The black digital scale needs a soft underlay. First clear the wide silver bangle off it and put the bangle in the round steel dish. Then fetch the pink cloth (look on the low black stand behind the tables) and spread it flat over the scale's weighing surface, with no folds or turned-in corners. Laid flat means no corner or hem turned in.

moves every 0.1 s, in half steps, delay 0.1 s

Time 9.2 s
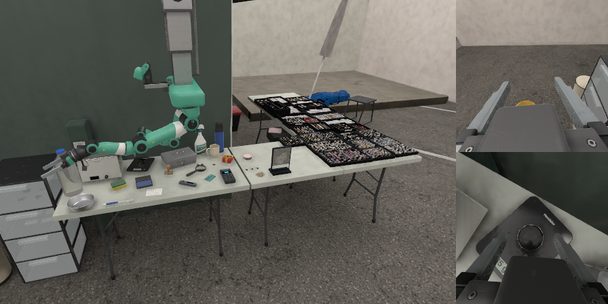C527 R328744715471589535577500564080e400711706 L275671527416534457455500589080e380659581

Re498516499 L500514500
hold
hold
hold
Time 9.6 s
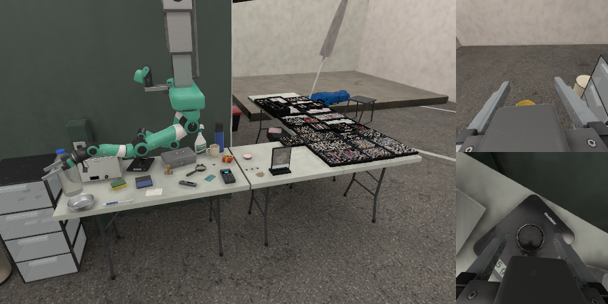C527 R328747715471589535577500564080e399715706 L275674527416534457455500589080e380663581

R500504500
R500514500
R500526500
R498540499
R499550497501498498500
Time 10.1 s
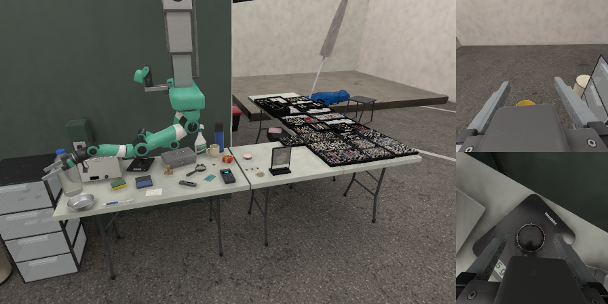C527 R328748715471589535577500564080e400715706 L275674527416534457455500589080e380663581

R501554498
R501552498
R500544500
R500536500
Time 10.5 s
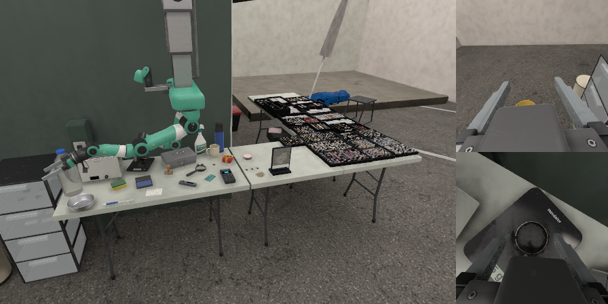C527 R328756715471589535576499564080e402716706 L275674527416534457455500589080e380663581

R500524500
hold
hold
R500502500499500502474
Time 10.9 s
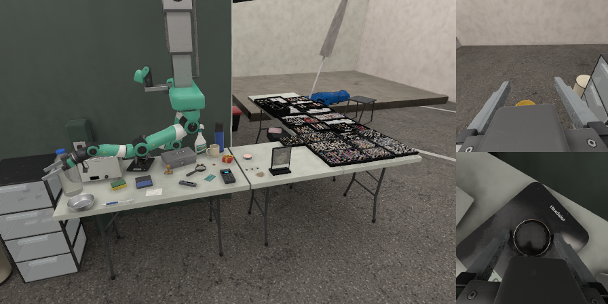C527 R328761715471589535576499564080e403716706 L275674527416534457455500589080e380663581

hold
hold
hold
hold
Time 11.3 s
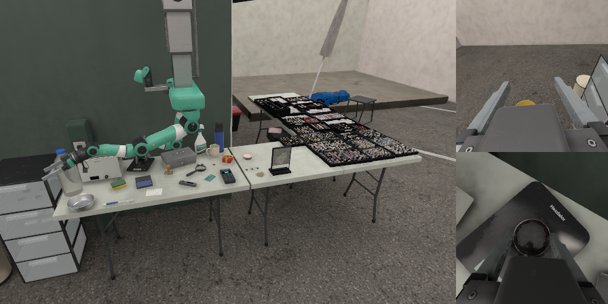C527 R328761715471589535576500564064e404716706 L275674527416534457455500589080e380663581

hold
R500488500
R502476501
R507454504500498500500
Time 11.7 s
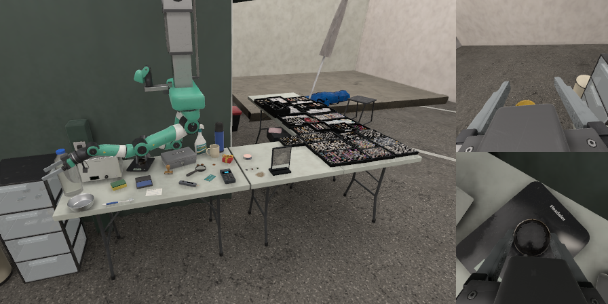C527 R328761715471589535576500564063e404716706 L275674527416534457455500589080e380663581

R519438507501494498500
R544426516503484499500
R569424525503474499500
R582430531500468500500
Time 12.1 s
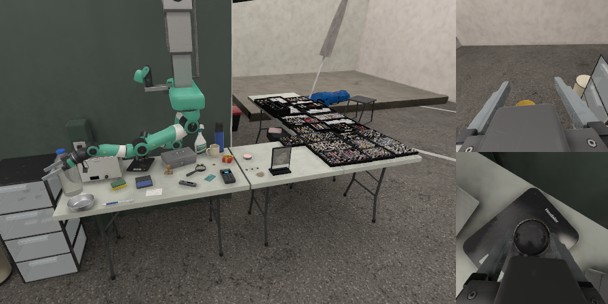C527 R331753716470589534574500567063e404717707 L275674527416534457455500589080e380663581

R582438531501468498500
R566452523501474498500
R547466515501480498500
R528482508
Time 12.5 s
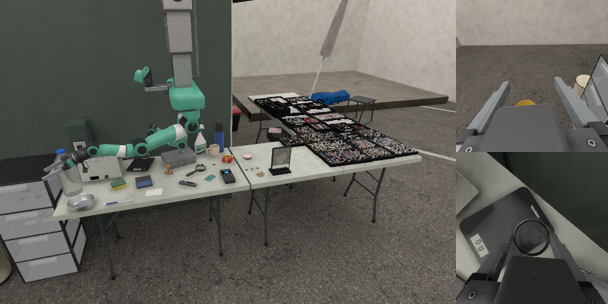C527 R343742720464589528562500578063e415718710 L275674527416534458455500589080e380663581

hold
hold
hold
hold
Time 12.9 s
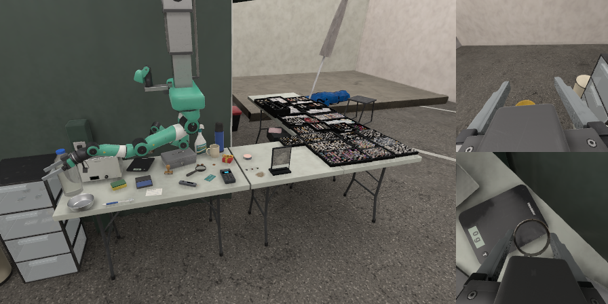C527 R347740721463589527558500581063e417718710 L275674527416534457455500589080e380663581

B500500502
B500500507
B500500515
B500501525
B500501534
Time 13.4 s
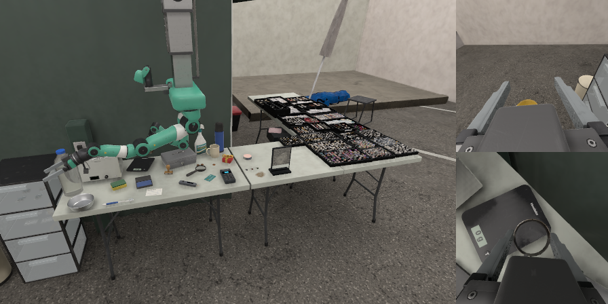C527 R345740719463589526556500583063e416718710 L278674523417534455452500588080e382663580

B500501542
B500501549
B500501556
B500501563
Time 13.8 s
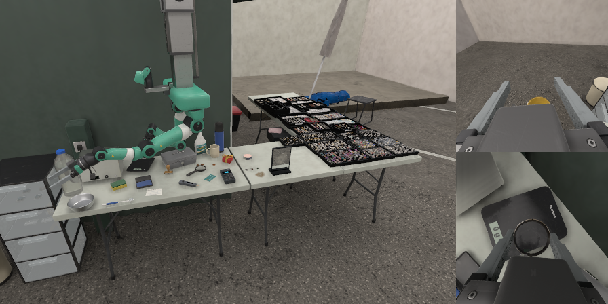C527 R340740710460589522547500588063e411718707 L294674508422534447444500583080e391663574

B500502570
B501502575
B501502579
B501502583
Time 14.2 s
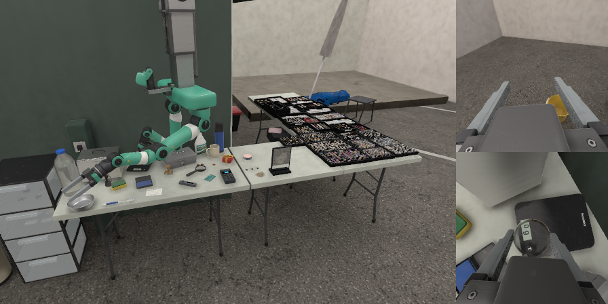C527 R333740690457589514530499595063e403718702 L325674484434534433429500571080e409663567

B500502586
B500502589
B500502590
B501502590
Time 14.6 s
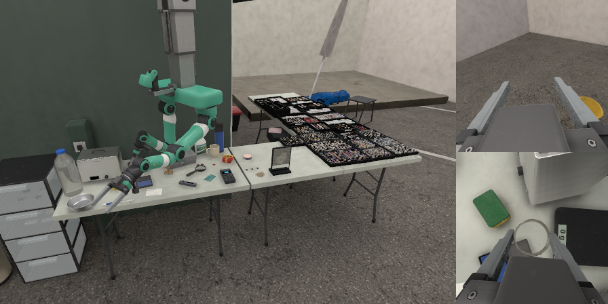C527 R329740665455589503506499600063e395718693 L371674462451534420415500552080e432663564

B501502590
B501502589
B500502586
B500502583
